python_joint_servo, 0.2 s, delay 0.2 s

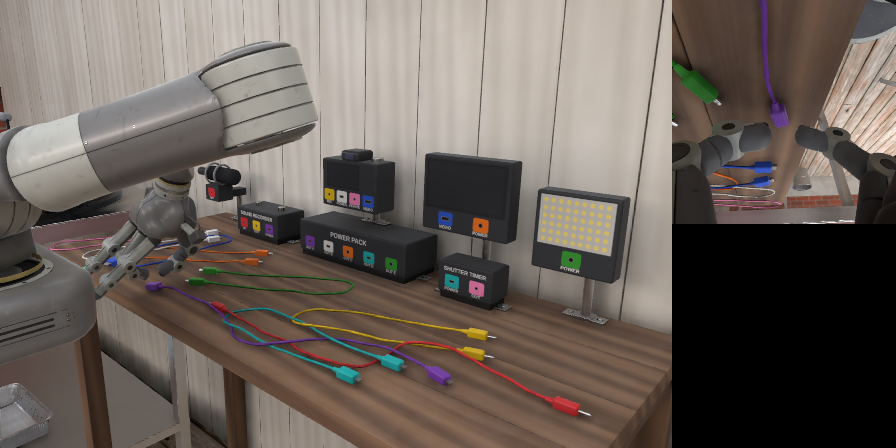R joints 64 73 92 142 -86 69 -129, 357 151 34, -9 35 -93, -100 -6 8, 21, tips 0 -24 158, 30 125 157, 0 21 161, -30 121 160. Torso joints 718. Base. Camera -116 -783 392, 70 67 -25, 69 -72 0
arm.servo_j([1.111, 1.269, 1.597, 2.475, -1.496, 1.210, -2.249])
arm.gripper.move(0.021)
arm.move_thumb(0.000, -0.024, 0.158)
arm.move_index(0.030, 0.125, 0.157)
arm.move_middle(0.000, 0.021, 0.161)
arm.move_ring(-0.030, 0.121, 0.160)
torso.move(0.718)
base.move(0.000, 0.000, 0.000)

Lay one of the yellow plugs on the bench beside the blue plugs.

arm.servo_j([1.147, 1.259, 1.642, 2.472, -1.453, 1.240, -2.294])
arm.gripper.move(0.020)
arm.move_thumb(0.000, -0.023, 0.158)
arm.move_index(0.030, 0.124, 0.157)
arm.move_ring(-0.030, 0.126, 0.156)
